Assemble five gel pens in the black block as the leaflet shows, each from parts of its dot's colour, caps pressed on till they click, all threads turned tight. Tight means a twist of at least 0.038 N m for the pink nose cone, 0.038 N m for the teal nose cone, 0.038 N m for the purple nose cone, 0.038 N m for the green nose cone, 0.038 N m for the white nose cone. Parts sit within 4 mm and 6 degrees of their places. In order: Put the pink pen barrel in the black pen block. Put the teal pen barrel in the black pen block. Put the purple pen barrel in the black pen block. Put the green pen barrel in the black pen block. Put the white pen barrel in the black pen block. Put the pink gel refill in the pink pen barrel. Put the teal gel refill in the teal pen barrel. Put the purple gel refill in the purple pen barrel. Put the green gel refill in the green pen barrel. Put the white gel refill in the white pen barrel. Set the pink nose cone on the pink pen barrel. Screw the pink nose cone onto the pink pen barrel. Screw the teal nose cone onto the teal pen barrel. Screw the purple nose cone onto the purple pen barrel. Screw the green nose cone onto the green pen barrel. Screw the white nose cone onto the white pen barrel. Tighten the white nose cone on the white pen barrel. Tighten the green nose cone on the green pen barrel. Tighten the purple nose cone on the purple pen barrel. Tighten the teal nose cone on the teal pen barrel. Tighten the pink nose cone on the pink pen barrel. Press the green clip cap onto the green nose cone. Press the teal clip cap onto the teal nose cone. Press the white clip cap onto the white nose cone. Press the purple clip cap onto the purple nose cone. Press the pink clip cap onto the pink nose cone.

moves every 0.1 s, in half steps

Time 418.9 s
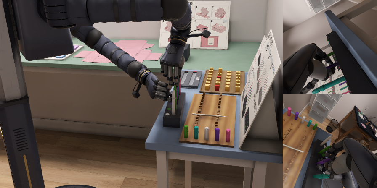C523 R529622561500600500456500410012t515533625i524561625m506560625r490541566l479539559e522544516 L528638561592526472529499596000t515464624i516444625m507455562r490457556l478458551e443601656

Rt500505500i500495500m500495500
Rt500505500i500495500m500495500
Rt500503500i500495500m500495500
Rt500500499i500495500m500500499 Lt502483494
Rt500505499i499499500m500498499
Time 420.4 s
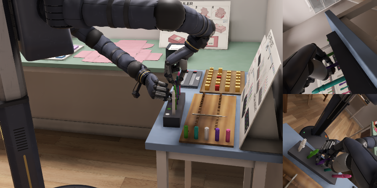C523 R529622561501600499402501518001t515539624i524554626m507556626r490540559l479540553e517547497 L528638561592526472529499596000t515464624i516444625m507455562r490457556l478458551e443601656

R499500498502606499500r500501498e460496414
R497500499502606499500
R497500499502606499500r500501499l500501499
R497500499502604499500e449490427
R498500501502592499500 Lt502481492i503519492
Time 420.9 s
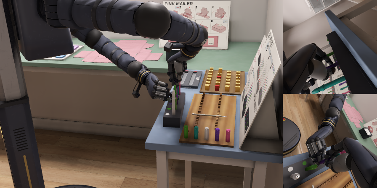C523 R529622560500600499462501593000t516540624i524554625m506556626r490541557l478541551e505546476 L528638561592526472529499596000t516464624i516445625m507455562r490457556l478458551e443601656

R498500501502576499500m500492496r500501499
R498500501502568499500t501508497i499497499m500493497l500501500
R499500503502564499500t501510497r500502499 Li492519491
R499500503500560500500t500509497 Lt502478491
R499500503500556500500t500510497 Lt503477491i493519491
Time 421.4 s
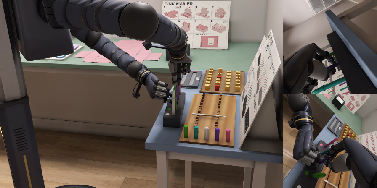C523 R529622560500600500527500596001t516539624i524554625m506556626r490543556l478542551e498545468 L528638561592526472529500596000t515465624i521445625m507455562r490457556l478458551e443601656

R499500503500556500500t500511496 Lt506479492i499519491
R498502501500562500500
R500500500500566500500 Lt506481493i502517493
R500500500500566500500
R501500502500576500500
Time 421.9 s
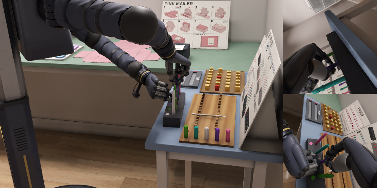C523 R529622560500600500575500566000t516540624i524554625m506556626r490543556l478542551e498548468 L528638561592526472529499596000t516464624i516445625m507455562r490457556l478458551e443601656

R501500502500592500500e547512551
R501500504500602500500 Lt505483494i503516494
R501500504500604500500 Lt504484494i503515494
R501502502498606501500e559522598
R500502500498606501500t500510497m499493496 Lt504485495i502514494
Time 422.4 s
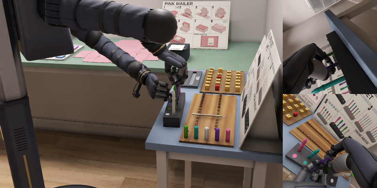C523 R529622561500600501598500478000t516540624i524554625m506556626r490543556l478542551e513553488 L528638561593526472529499596000t516464624i517444626m507455562r490457556l478458551e443601656

R501500502498578501500t500505498i499498499m500497498
R498500501498536501500t500500499i500501500m500501500 Li502515494
Rt500499500i500502500m500502501 Lt504483494i503516494
R499500498498500501500t500498500i500503500m500503500 Lt504483493i503517493
R500500500t500497500i500504500m500504500
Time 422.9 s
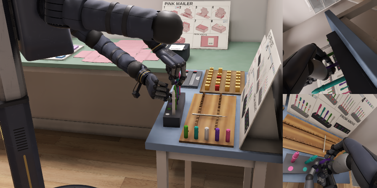C523 R529622561501600500584500445005t515537624i524556625m506558626r490543556l478542551e516556497 L528638561592526472529499596000t516464624i516444626m507455562r490457556l478458551e443601656

Rt500492500i501509500m500508500r500498502l500499502
Rt500492500i500508500m500506500r500499504l500499503
Ri500505500r500498507l501498505 Lt504482493i503519492
Rt500498500l500499503 Lt504480492i504520491
Rr500500504l501498504
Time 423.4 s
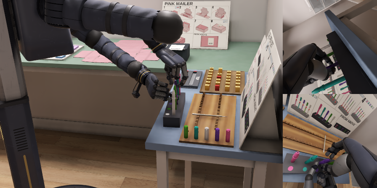C523 R529622561501600500584500446021t515528624i524564625m506565626r490541562l478540556e516556497 L528638561592526472529499596000t516464623i516444625m507455562r490457556l478458551e443601656

R500500500500472500500t500501500r500500502e493488479
R500500500500430500500m500499500r500500502l501499503
R499498498500402500500
R497498497500394500500r500499502e446474405
R497500497500394500500
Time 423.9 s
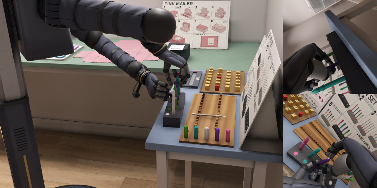C523 R529622561500600499600500508020t515529624i524564625m506564626r490541565l479539559e509551481 L528638561592526472529499596000t516464623i516445625m507455562r490457556l478458551e443601656

R499500498500394500500
R500500500502404499500e449476439
R500498500503420501500
R499498498503430501500
R501500497502436499500
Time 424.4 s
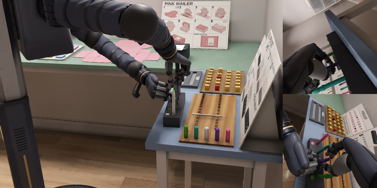C523 R528622560500600499560501580020t515529624i524564625m506564626r490540566l479539559e498546468 L528638561592526472529499596000t516464623i516445625m507455562r490457556l478458551e443601656

R504498499502440499500
R503498501500444500500
R503500501500444500500
R500500500500442500500
R500500500500436500500
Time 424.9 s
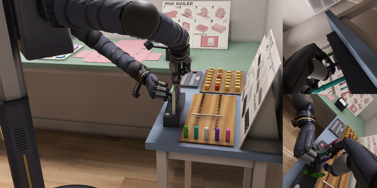C523 R529622560501600499510501599020t515529624i524564625m506564626r490540566l479539559e499544469 L528638561592526472529499596000t516464623i516445625m507455562r490457556l478458551e443601656

R500500500500432500500
R501500502500422500500
R499500503500408500500
R499500503501398502500e552508571
R501500502501394502500
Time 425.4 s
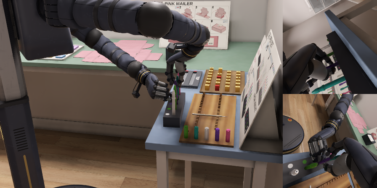C523 R529622560500600500436500577019t515529624i524564625m506564626r490540566l479539559e509547482 L528638561593526472529499596000t516464623i516445625m507455562r490457556l478458551e443601656

R503498501500394500500 Lt503481492
R500500500497394499500e543500589
R500500500497394499500
R500500500497394499500e527492577
R500500500497394499500
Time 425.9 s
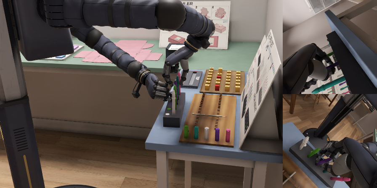C523 R529622561500600501401500487019t515529624i524564625m506564626r490540566l479539559e519547503 L528638561592526472529499596000t516464623i516445625m507455562r490457556l478458551e443601656

R500500500497392497500
R500502500497392497500m500501500e511486551
R502500499499394498500
R500498500499418498500
R500498500497462499500
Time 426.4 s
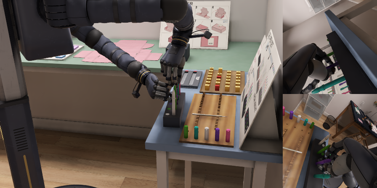C523 R529622561500600501453501412020t515529624i524564625m506565626r490540566l479539559e522544515 L528638561593526472529499596000t516464623i516445625m507455562r490457556l478458551e443601656

hold
R502502499499500498500
hold
R498500501500500500500
hold
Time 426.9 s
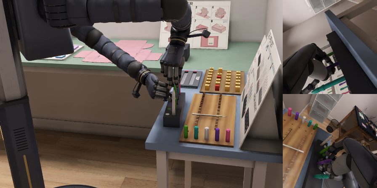C523 R529622561500600500456500410020t515529624i524564625m506565626r490540566l479539559e522544516 L528638561592526472529499596000t516464623i516445625m507455562r490457556l478458551e443601656

R496498501
R496498501t500504500i500497500m500495500
Ri500496500
R498500501t500504500i500496500m500494500
Rt500504500i500495500m500494499
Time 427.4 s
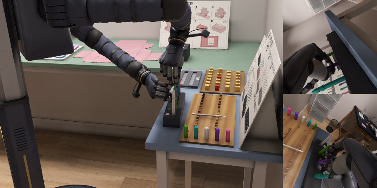C523 R529622561500600500456500410012t515533624i524561625m506560626r490540566l479539559e522544516 L528638561592526472529499596000t516464623i516445625m507455562r490457556l478458551e443601656

Rt500504500i500496500m500494500
Rt500504500i499495500m500495500
Rt499500500i499495500m500495500
Ri500495500m500500499
Ri500495500
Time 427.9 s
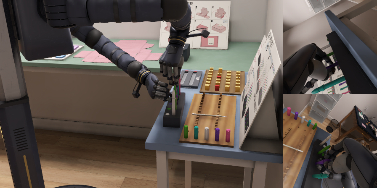C523 R529622561500600500456500410004t515534625i524554626m506554626r490540566l479539559e522544516 L528638561592526472529499596000t516464623i516445625m507455562r490457556l478458551e443601656

Rt500506498i500499499m500497498
Rt501511497i499499498m500494498r500500497l500501498
Rt501508498i499500499m500495499
R500500500500508500500t500508498i499498499l501500497e500496500
R500500500500544500500i499496499m499495498r500500497l501500498e501502491
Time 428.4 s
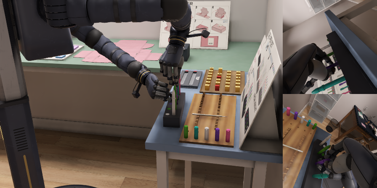C523 R529622561500600500454500411002t516537624i524554625m507554626r491540563l479540557e522544516 L528638561592526472529499596000t516464623i516445625m507455562r490457556l478458551e443601656

R500500500500584500500l500500498
R501500497501602502500t500508498r500500497l500500498e493514460
R503500497503606501500t501509497m500494497r499500497l500500498
R499500498502606499500t501510497m500493497l500501498e485508438
R497500499500606500500t501511496i499496498r500501497l500501498
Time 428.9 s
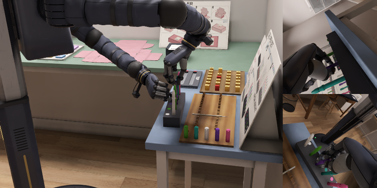C523 R529622561500600500402500482001t515537624i524553625m506554626r490540559l479540554e520547505 L528638561592526472529499596000t516464623i516445625m507455562r490457556l478458551e443601656

R500500500500606500500r500501498l500501498e474500424
R499500498502606499500r500501498l500501498
R499500498502606499500
R499500498503606501500e451498413
R497500499502606499500t501510497m499492496r500502499
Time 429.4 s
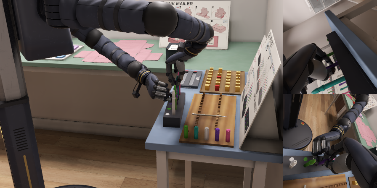C523 R529622561500600500432500573001t515538624i524553625m506554626r490541557l478541551e510547483 L528638561592526472529499596000t516464623i516445625m507455562r490457556l478458551e443601656

R497500499500602500500
R497500499502588499500e458488445
R498500501502574499500
R498500501500568500500
R496500501500564500500t502508497i499497499m500493496
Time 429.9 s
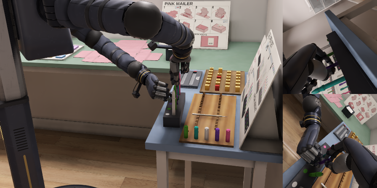C523 R529622561500600499506501600001t514538624i524553625m505553626r490543556l478541551e500545470 L528638561592526472529499596000t516464623i516445625m507455562r490457556l478458551e443601656

R496500501502560499500t502509497 Lt503480493i504521491
R498500501500558500500t503509497i499496498
R498500501500558500500t502505499i499497499m500496498
R499500503500562500500t502507498m501497499 Lt503480492i504519491
R501500502500566500500t502508498i499497499m500496498 Lt503482493i503517492
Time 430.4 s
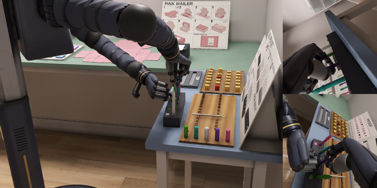C523 R528622561500600500554500584000t513538624i524553625m505552625r490543556l478541551e497546467 L527638561592526472529499596000t515465624i516445625m507455562r490457556l478458551e443601656

R501500502500572500500t503510497i499496499m500495498 Lt503484494i503515494
R499502503500584500500 Li503514494
R501502502498596501500m500493497e554516564 Lt503481493i503516493
R501502502498602501500
R501502502498606501500e563522597 Lt503480492i502518492
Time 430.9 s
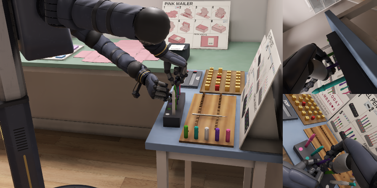C523 R528622561500600501599500513000t512539623i524552625m506555626r490543556l478541551e507551479 L528638561592526472529499596000t515465624i517445625m507455562r490457556l478458551e443601656

R500502500498608501500
R498502501496602501500t505507498i499499499m500492496e545524594 Lt503479492
R498500501496566501500t503502500i500501500m500497499
Rt501499500m499500500
R497502499498506501500t501497500i501504501m499501499 L500500500500498500500
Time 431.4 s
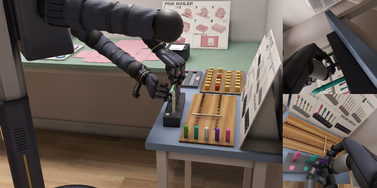C523 R528622561501600501584500446000t510539623i523550624m506557627r490543556l478541551e516555497 L528638561592526472529499596000t515464624i518445625m507455562r490457556l478458551e443601656

Rt501497500i501506501m500502499
Rt501496500i501507501m500503499
Rt502492501i501512501m500508499r500498503l501498502 Lt504481492
Rt503494501i500510501m500506500r500498506l501498505
Ri499506501m500504500r500499504l501498505
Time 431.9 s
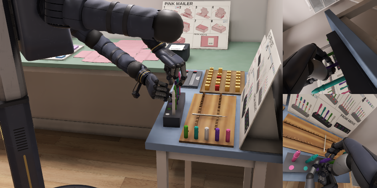C523 R528622561500600500584500445014t512532624i525560625m506563626r490542558l479540552e517555498 L528638561593526473528499596000t516464624i518445625m507455562r490457556l478458551e443601656

Rt502499500r500500503 L498500501
Rm500500499r500500502l500500502 Lt503480492i502520491
Rt501499500l500500502
Rr500500502 L500500500
Rr500500502l500500502
